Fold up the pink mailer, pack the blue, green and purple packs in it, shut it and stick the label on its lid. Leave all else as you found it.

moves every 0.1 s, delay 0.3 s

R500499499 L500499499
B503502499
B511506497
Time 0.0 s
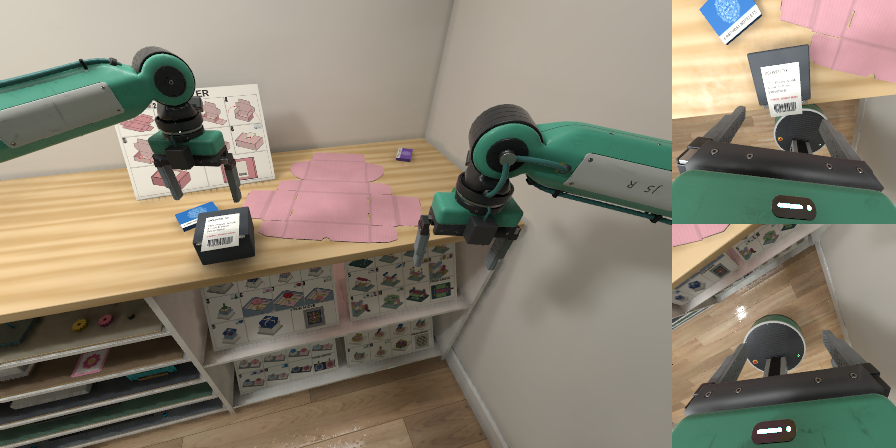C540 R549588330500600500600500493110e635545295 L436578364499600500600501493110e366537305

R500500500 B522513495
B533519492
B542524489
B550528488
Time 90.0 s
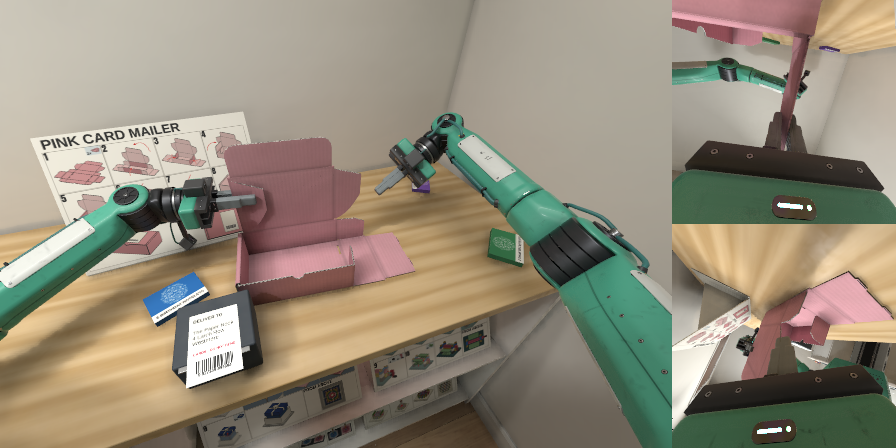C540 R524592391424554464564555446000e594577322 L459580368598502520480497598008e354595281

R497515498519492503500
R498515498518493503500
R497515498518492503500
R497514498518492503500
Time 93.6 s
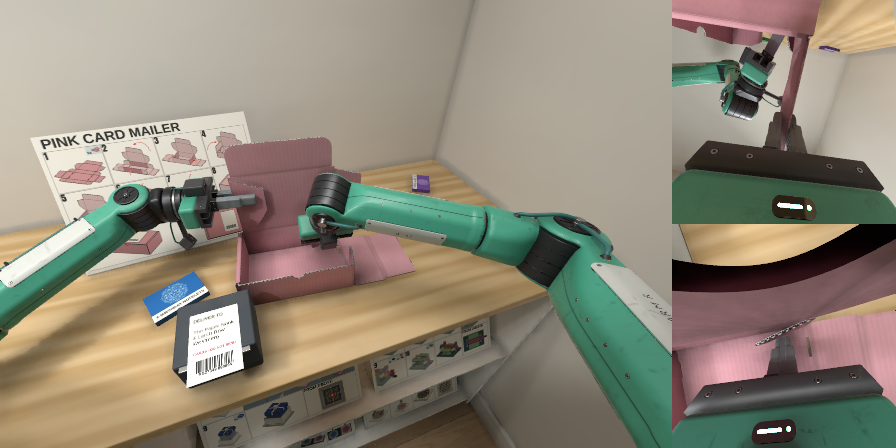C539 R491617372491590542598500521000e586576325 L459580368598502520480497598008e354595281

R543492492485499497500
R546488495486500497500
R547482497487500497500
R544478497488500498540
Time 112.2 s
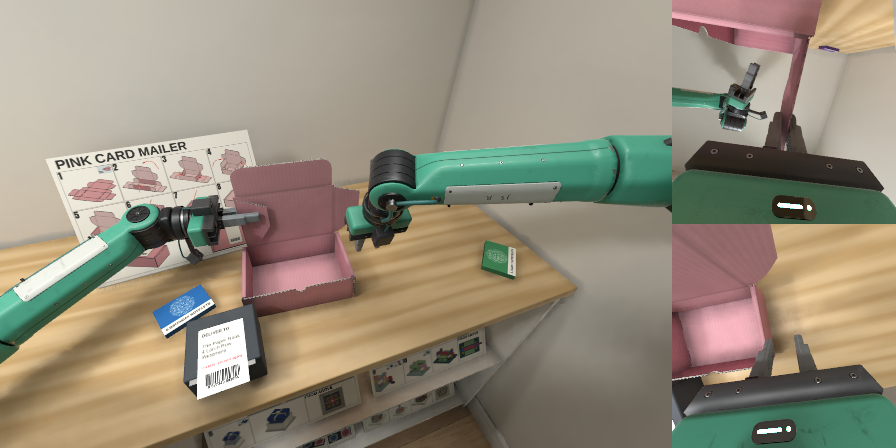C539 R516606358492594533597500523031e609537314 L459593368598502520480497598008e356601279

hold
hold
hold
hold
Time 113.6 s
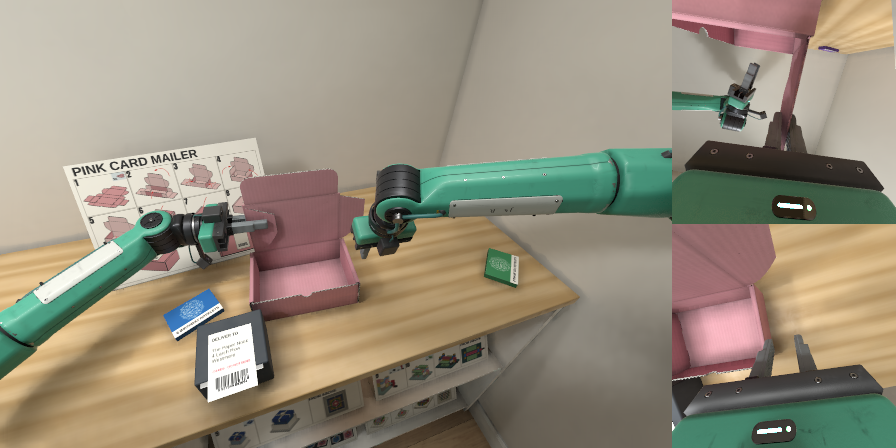C539 R520610357493594533598500521031e612539313 L463597369598502518482497598008e359604281

R522499497500503500500 L525506504500504502500 B498504518
R523499496500504500500 L527506504499504502500 B498505519
R525499496500505500500 L529506503499504502500 B498505521
R527500496500505500500 L530507504499504502500 B498505522
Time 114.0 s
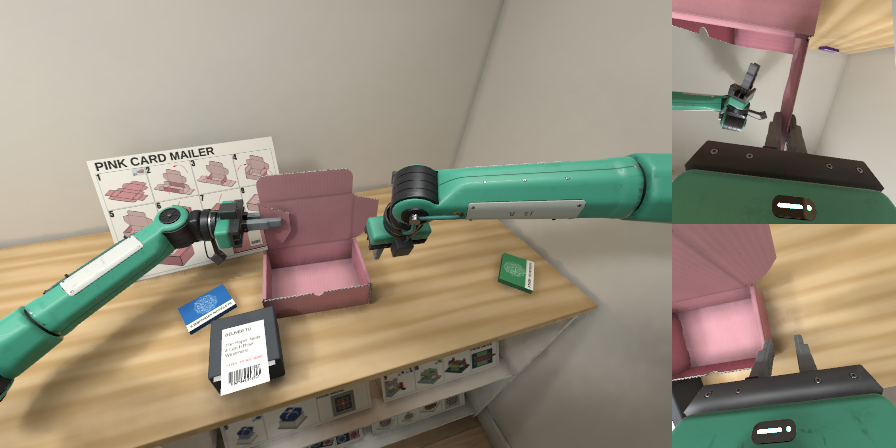C540 R529610357494594534599500516031e618540309 L472597371599502513487497599008e365607288

R528499495500504499500 L530507503500504502500 B498505522
R529500494500504499500e519499483 L532507503500504502500e521500521 B498505523
R529501494500505500500e519500482 L533507503499505502500 B497506524
R529500494500505500500 L534507502499505502500 B497506525
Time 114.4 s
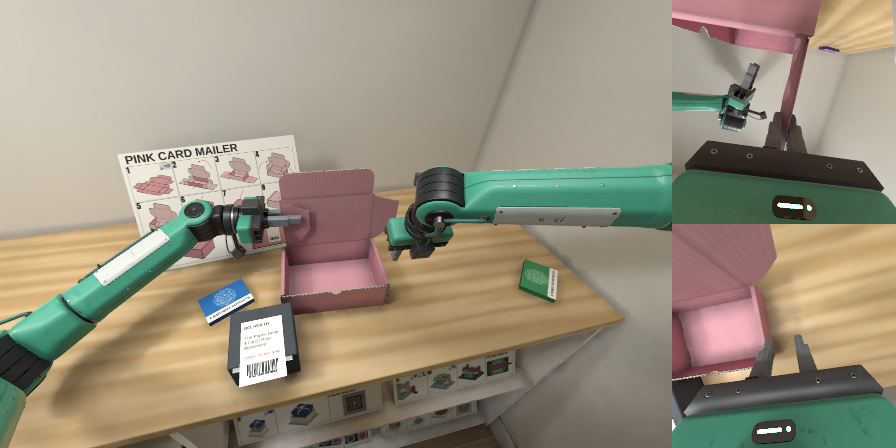C539 R539609355496594534600500510031e626540303 L484597373600503507493497600008e373609296

R530500493500505500500 L535507501499505502500 B498506525
R529499492500505500500 L533507501500504502500 B498505525
R530500492499505500500 L534507501500505502500 B498506525
R530499491500505500500 L534507500500505502500 B497506525
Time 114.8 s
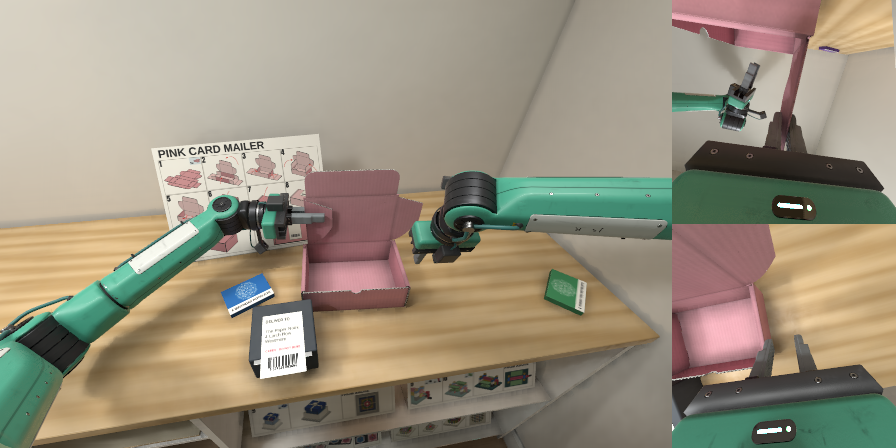C539 R551610353499594534600500503031e635541295 L498597374600502500500497600008e383610305

R527499491500505500500 L532507499499504502500 B497506524
R526500490500505499500 L531507498499504502500 B498505524
R526500490500505499500e512501480 L530507498500504503500 B498505523
R525500491500504500500 L528507499500504503500 B498505522
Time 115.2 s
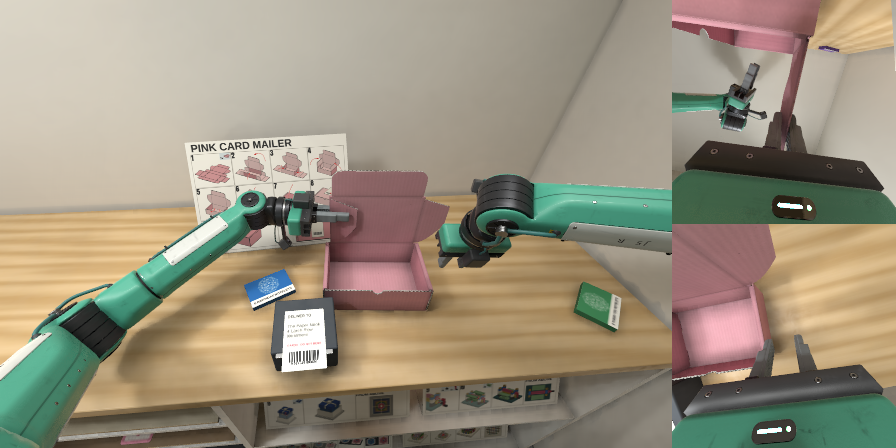C539 R562610350501594534600500497031e642543286 L510597375600502494507497600008e392611311

R523499490500504500500 L527507498500504502500e522495513 B498505521
R521499490500504500500 L525507497500504502500e520495511 B498505520
R520500491499504500500 L523507497500503503500e520497509 B498505518
R518500491499504500500 L520507497500503503500e519498507 B498504517
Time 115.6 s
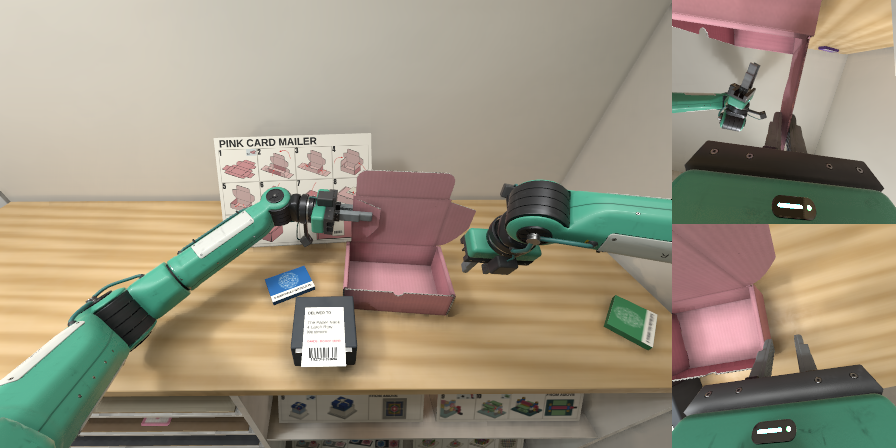C539 R574610345503594534599500490031e649544275 L524597374599502486514497599008e404610317

R515499492500503499500 L518507497500503503500e517497507 B499503515
R513499493500502499500 L515507498500502502500e514497506 B499503513
R511499494500502500500 L513507498500502502500 B499503512
R509499495500502500500 L510507498 B499502510
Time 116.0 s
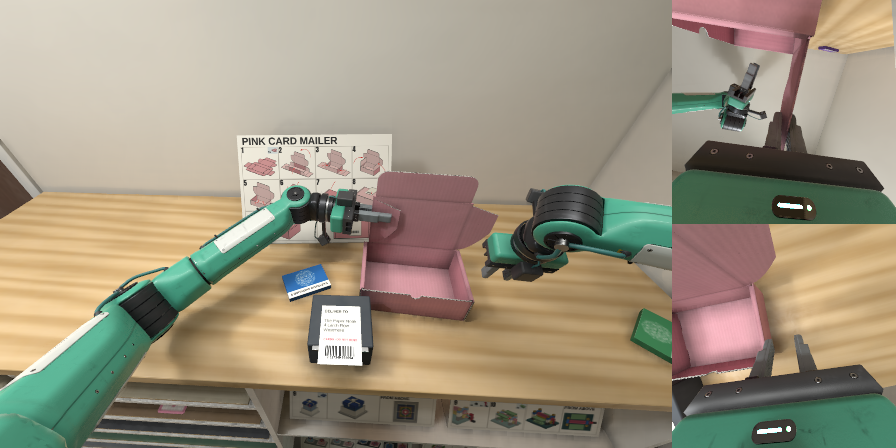C539 R583610341505594533599500484031e653546267 L534597373598502481519497598008e412610321

R507499496500502500500 L507507499500501503500 B499502508
R505499497 L504507500500501503500 B499502505
R502499498 L501507500 B500501503
hold
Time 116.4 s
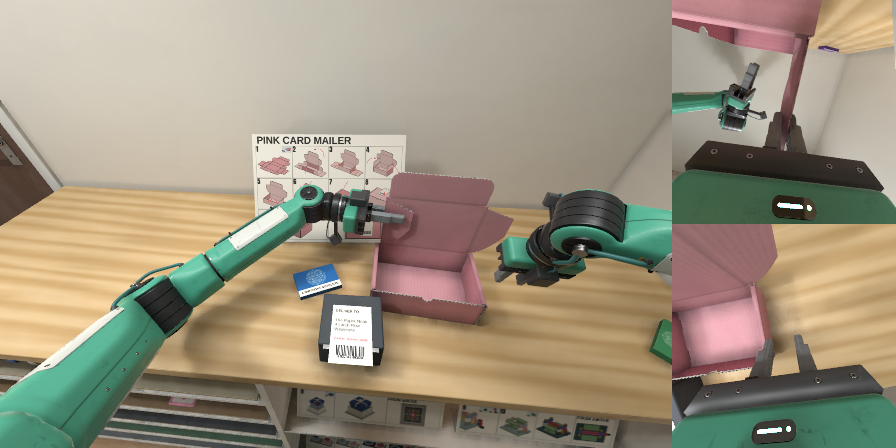C539 R587610339506594533598500481031e655547262 L541597372598502479522497598008e417609323

hold
L497507500
hold
hold
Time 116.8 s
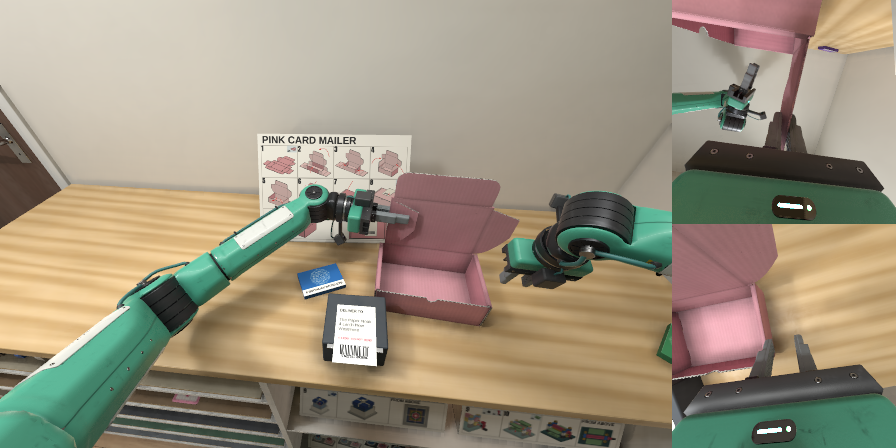C539 R589610339507594533598500481031e655548260 L542597372597503478522497597008e419609323

hold
R505499496493500501500 L499502500500500501500
R511498491485499503500 L499505500501500502500
R515497489482499504500 L499505499501500503500
R517497488483500503500
R523498488485502503500
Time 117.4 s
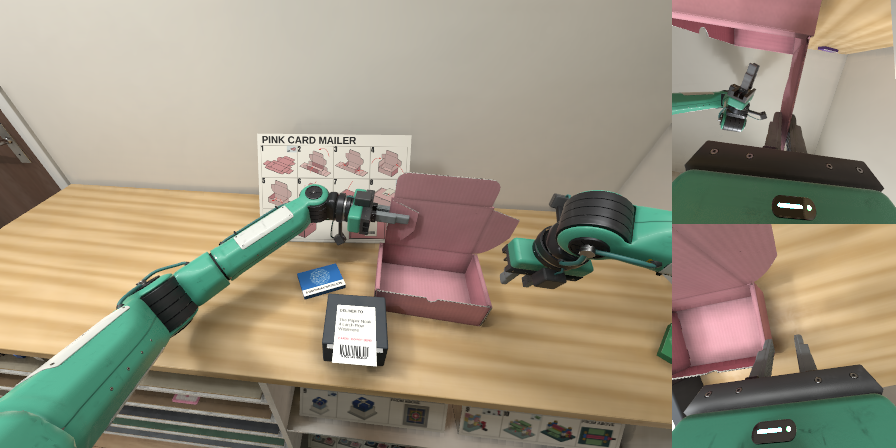C539 R590610337506596527598500481031e656547260 L542597372597503478522497597008e419609323

R529498488489505502540
R537499487494509501540
R545499486497512500540
R549499485498513500540 L499505499
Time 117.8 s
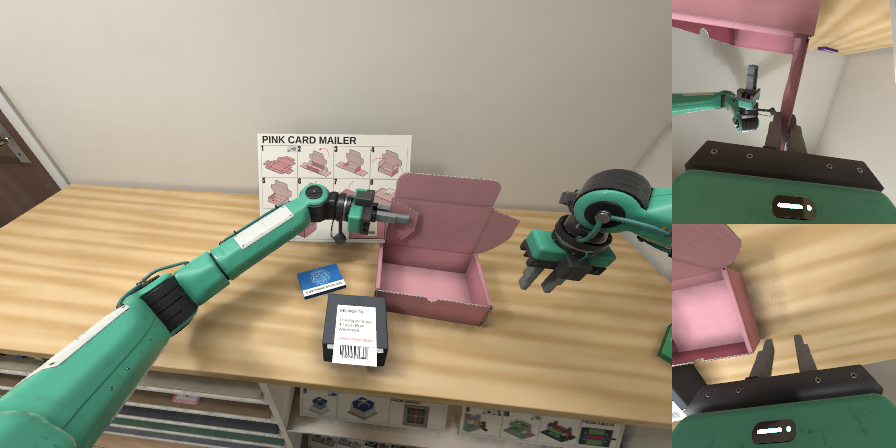C540 R597609333501600506598500480031e656548258 L542597371597503478522497597008e419609323

R551500486499514500527
R550501486500514500500
R551502486500514499500
R551504486500514499500
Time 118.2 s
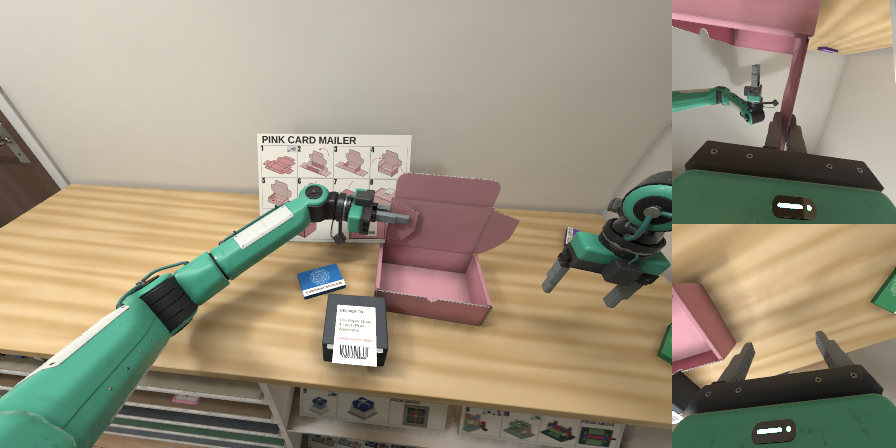C539 R616609328500600500594500465101e660552245 L542597372597503478522497597008e419609323

R550505486500514499500
R549508486500514499500
R548511486500513499500
R548516487500513499500
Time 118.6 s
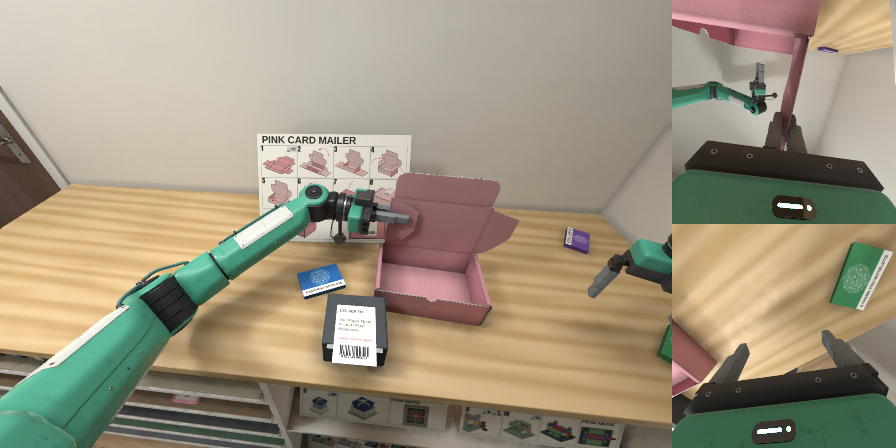C539 R640610321499600500583501445108e661558229 L542597372597503478522497597008e419609323

R546520487500513500500
R544524488500512500500
R541525488500511499500e499504495
R525516493500507499500e499504498
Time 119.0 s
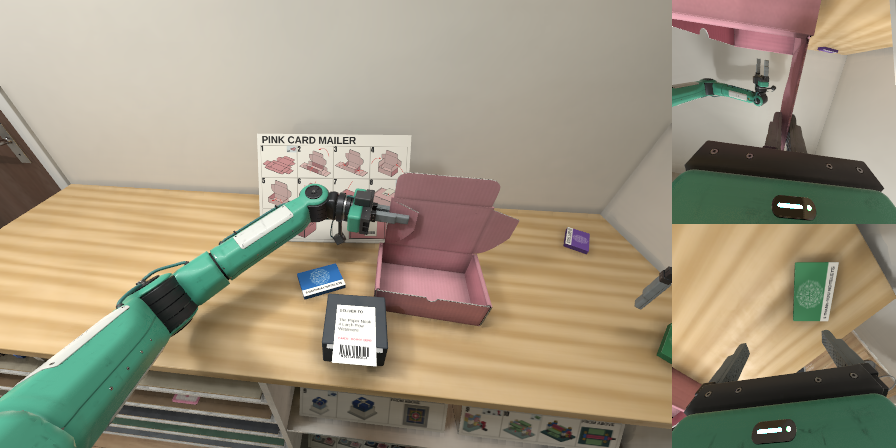C539 R661616316499600500571500430108e661561222 L542597372597503478522497597008e418609323

hold
R499498500
hold
hold
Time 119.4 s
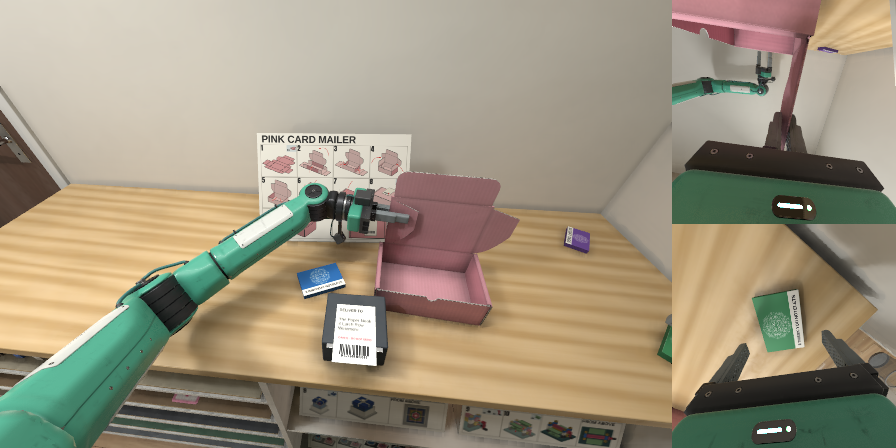C539 R674624312499600500561500421108e660561220 L542596372597503478522497597008e418609323

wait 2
R498498499
R498497499
hold
R499499500
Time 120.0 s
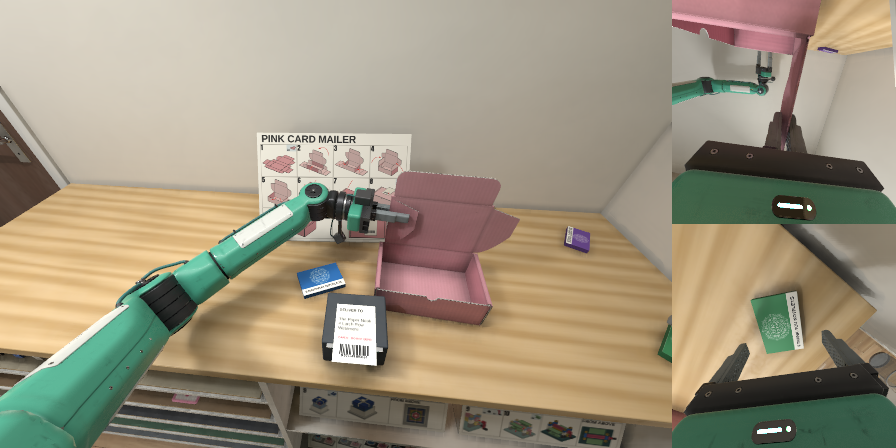C539 R674624312500600500561500421108e660561220 L542596372597503478522497597008e418608323

hold
R500507502
R502524506
R502533508
R501527505
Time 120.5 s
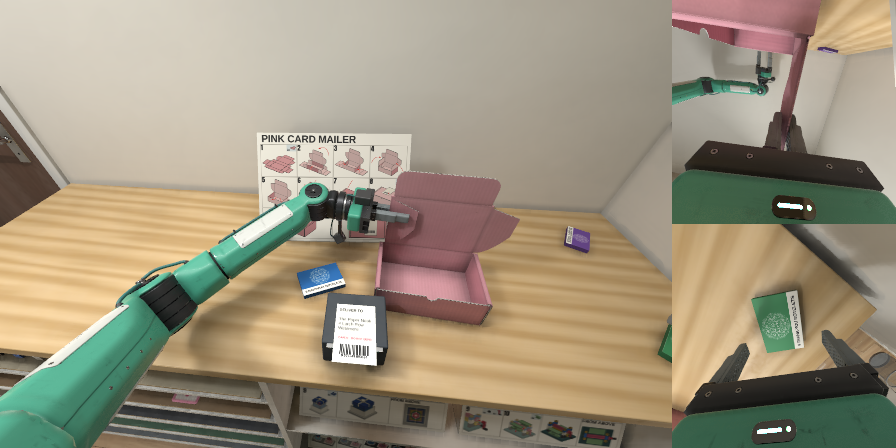C539 R674624312500600500561500421108e661561220 L542596372597503478522497597008e418608323

R500516502
hold
hold
hold
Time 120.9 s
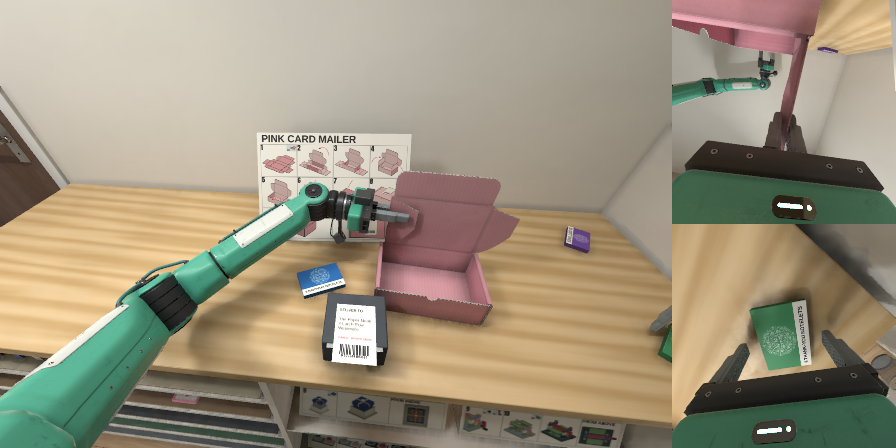C539 R675635315499600499561500421108e661560224 L542596372597503478522497597008e418608323

R499499499500500500460
R499499499500500500460
R499499499500500500460
R499499500500500500460
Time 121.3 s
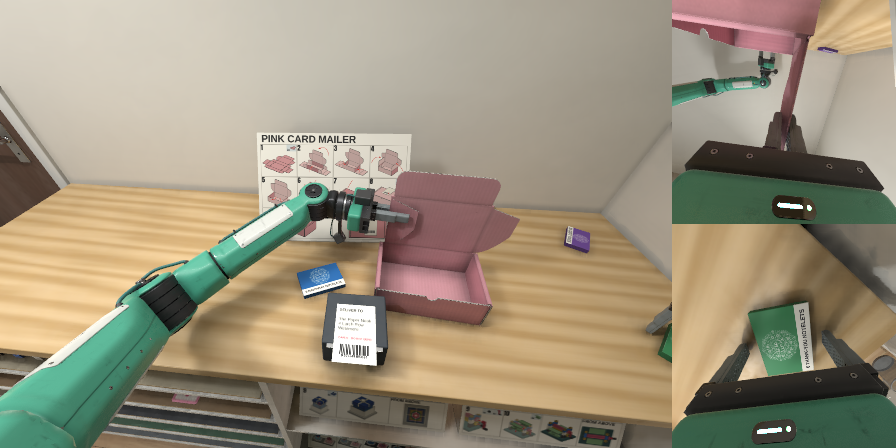C539 R675636315500600500561500421106e661560225 L542596372597503478522497597008e418608323

R499499500500500500490
R499499500500500500490
R499492499500500500490
R499478499
